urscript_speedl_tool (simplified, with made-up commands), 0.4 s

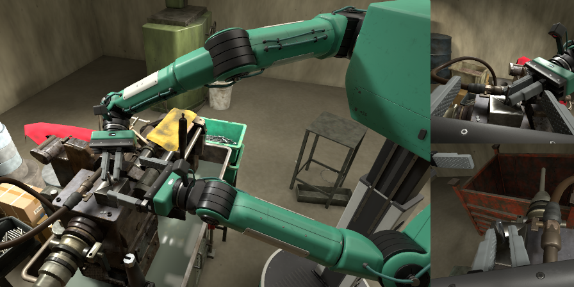R -250 497 503, 8 44 -89, -100 0 -8, 17. L -177 442 444, -94 3 35, 35 0 94, 110. Camera 1695, 2 61 79, 100 -4 0

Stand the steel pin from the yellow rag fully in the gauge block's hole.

right: speedl(in_tool([0.019, 0.001, -0.004, 0.00, 0.00, 0.00]), a=5)
right: rq_move(215)
left: speedl(in_tool([0.000, 0.000, 0.000, 0.00, 0.00, 0.00]), a=5)
left: rq_move(0)
